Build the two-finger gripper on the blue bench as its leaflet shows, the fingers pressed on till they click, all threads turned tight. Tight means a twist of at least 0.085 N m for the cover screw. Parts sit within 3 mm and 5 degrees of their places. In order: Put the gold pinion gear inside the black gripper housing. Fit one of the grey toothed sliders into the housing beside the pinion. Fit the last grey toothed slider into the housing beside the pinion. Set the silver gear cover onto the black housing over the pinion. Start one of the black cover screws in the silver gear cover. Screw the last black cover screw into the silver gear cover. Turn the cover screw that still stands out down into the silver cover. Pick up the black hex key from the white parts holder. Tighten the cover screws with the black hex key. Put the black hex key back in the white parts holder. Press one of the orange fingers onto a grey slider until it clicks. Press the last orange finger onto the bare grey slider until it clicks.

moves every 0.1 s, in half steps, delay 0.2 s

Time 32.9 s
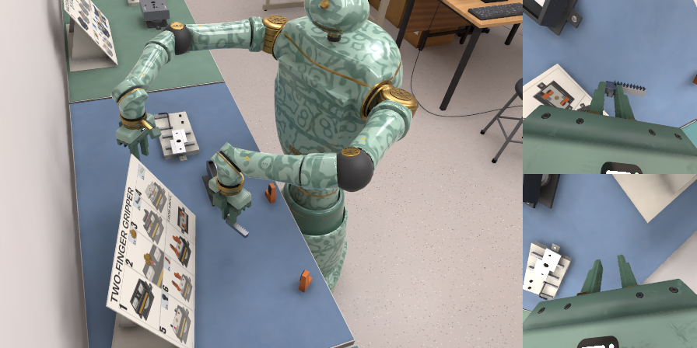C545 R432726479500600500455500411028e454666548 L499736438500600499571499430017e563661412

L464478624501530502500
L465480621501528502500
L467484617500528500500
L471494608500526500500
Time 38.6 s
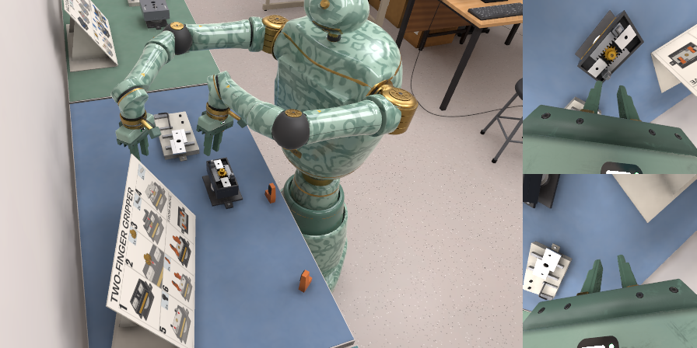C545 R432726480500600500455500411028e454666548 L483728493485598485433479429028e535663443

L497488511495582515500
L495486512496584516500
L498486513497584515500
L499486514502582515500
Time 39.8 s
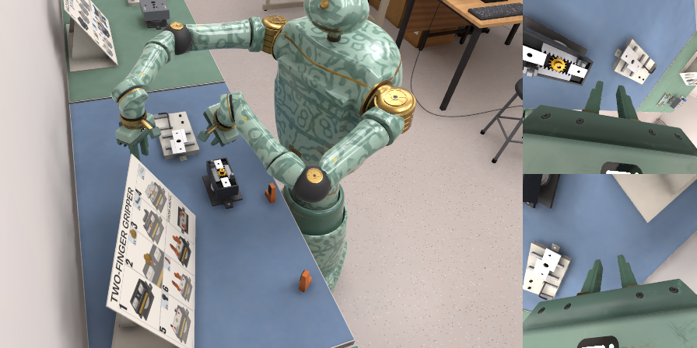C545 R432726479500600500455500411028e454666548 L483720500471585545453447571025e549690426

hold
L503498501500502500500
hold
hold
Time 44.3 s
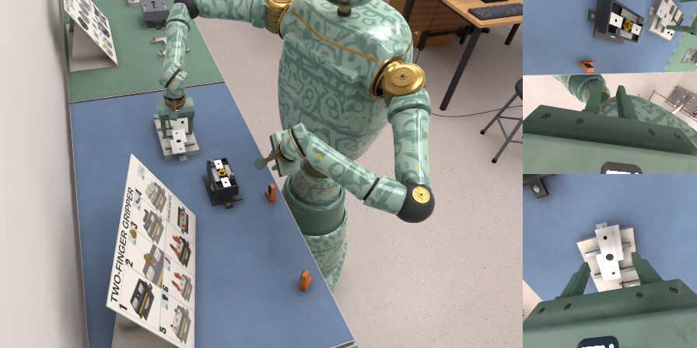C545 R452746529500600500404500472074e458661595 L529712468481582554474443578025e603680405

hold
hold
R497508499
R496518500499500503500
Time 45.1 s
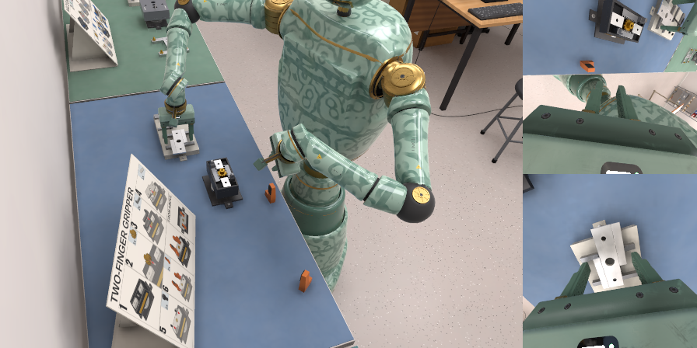C545 R452752530499600500404499473074e458664595 L529712467482582554474443578025e603680405

hold
R501498502500500500460
R501498502500500500460
R500500500500500500460
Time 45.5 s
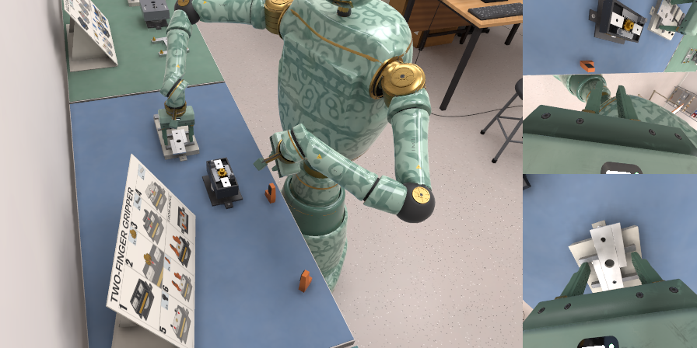C545 R452754530499600500404499472074e458665594 L529712467482582554474443578025e603680405

R500500500500500500490
R500500500500500500490
R500500500500500500490
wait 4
R501492502
R501482502
R502466499
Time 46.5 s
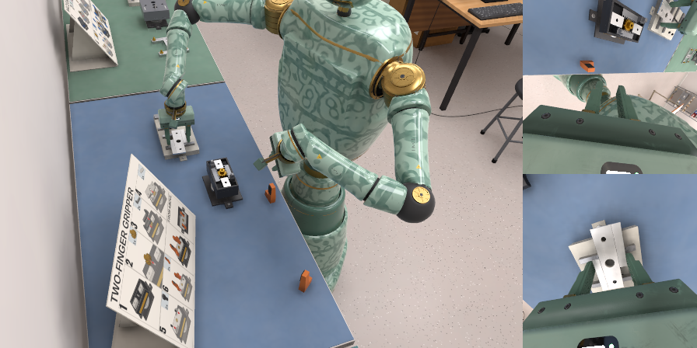C545 R452753530500600500404500472056e458665594 L529712468482582554474443578025e603680405

R506450494
R516434483
R527426472
R542430453
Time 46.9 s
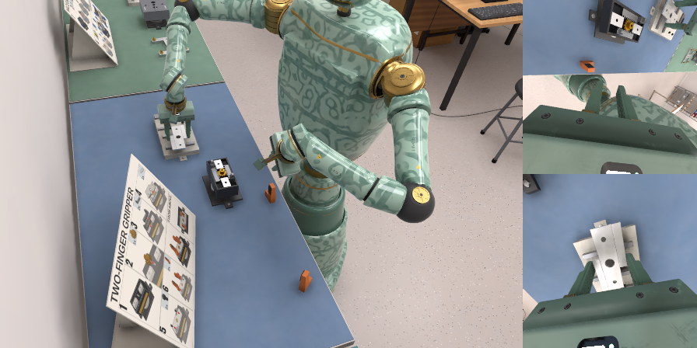C545 R452747530500600500404499472056e458662596 L529712468482582554474443578025e603680405

R556440438500498500500
R566456427
R572468419500498500500
R575478415500496500500
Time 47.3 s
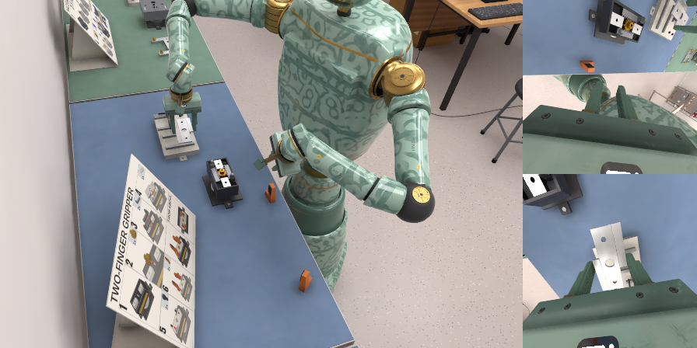C545 R460733521499600500404499472056e456657590 L529712468482582554474443578025e603680405

R576484414e500496395
R576492417499498498500e506500398
R573498420499498498500
R566508427499498498500
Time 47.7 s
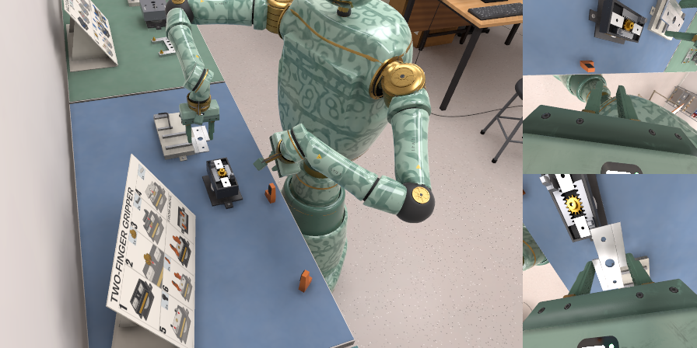C545 R475728503499600500405499470056e454656570 L529712467482582554474443578025e603680405

R557516435
R539524456
R523530477
R509522492
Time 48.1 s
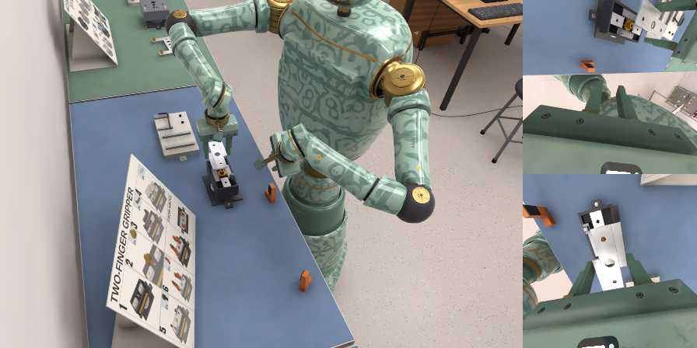C545 R489729487500600500405500469056e458659551 L529712467482582554474443578025e603680405

hold
hold
R500498500500498500500
hold
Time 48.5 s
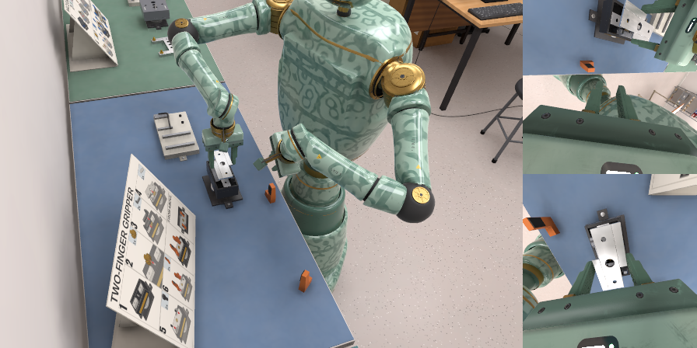C545 R492734484500600500405500469056e460662547 L529712467482582554474443578025e603680405

hold
R499500503
R499504503
R499508503
R498510501
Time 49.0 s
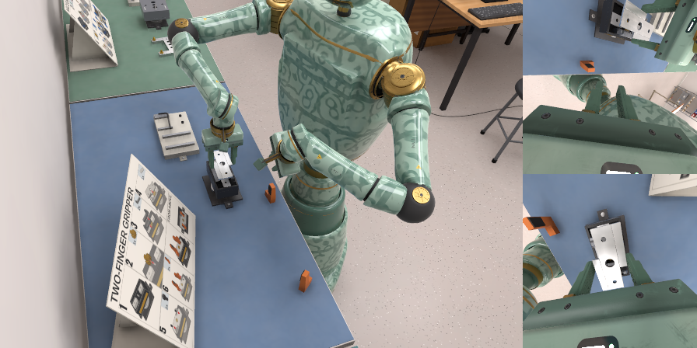C545 R491734484500600500405500468056e459662547 L529712467482582554474443578025e603680405

R500510500
R501510502
R501510502
R500512500
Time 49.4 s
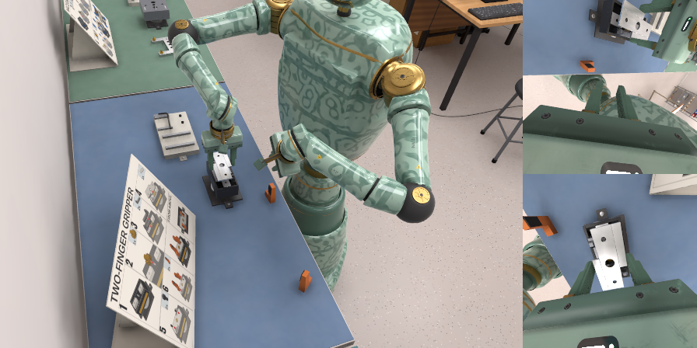C545 R491736484500600500405500468056e460663547 L529712467482582554474443578025e603680405

R500512500
R500510500
R501510502
R501510502
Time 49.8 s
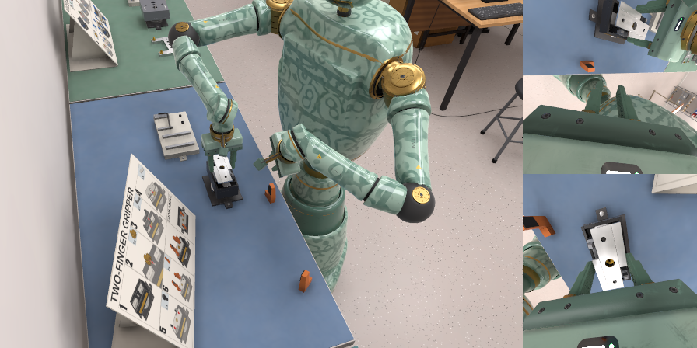C545 R491739484500600500405500468056e460664547 L529712467482582554474443578025e603680405

R500510500
R500510500
R501512502
R501510502
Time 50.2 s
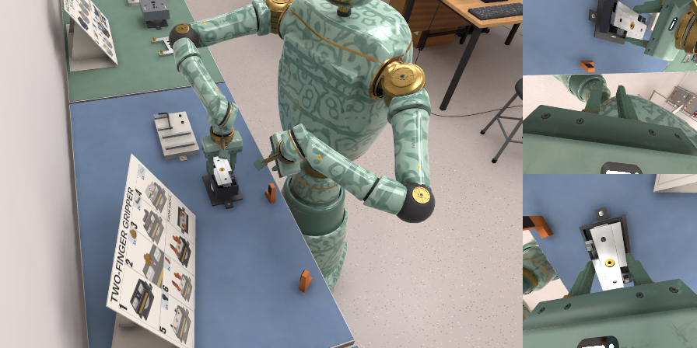C545 R491741484500600500405500468056e460666547 L529712467482582554474443578025e603680405

hold
R500500500
hold
hold
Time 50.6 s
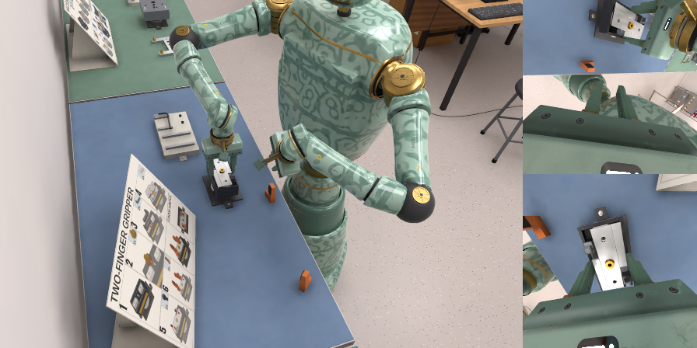C545 R491743484500600500405500468056e460667547 L529712467482582554474443578025e603680405

R500500500500498500513
hold
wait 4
R500492500
R501482502500502500500
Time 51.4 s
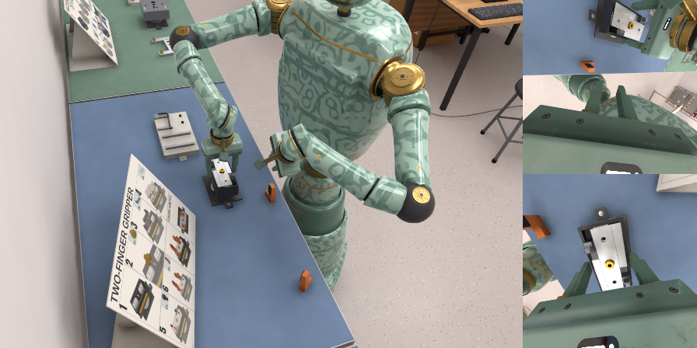C545 R491743484500600500405500468069e460667546 L529712467482582554474443578025e603680405

R498464508500504500500
R493452519500510500493
R478452544500526500500
R462464572500544500491
